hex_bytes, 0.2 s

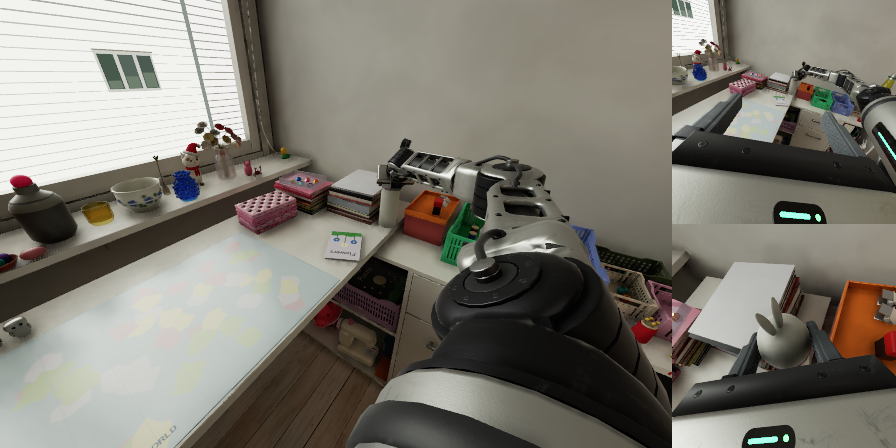R 187 315 799, 7 58 81, 100 0 -9, 62. L -263 94 5, 36 7 93, 93 3 -37, 110. Camera 473, 0 51 86, 100 0 0

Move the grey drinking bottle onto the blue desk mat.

8447FF7CF80080080087C800800800800800800000
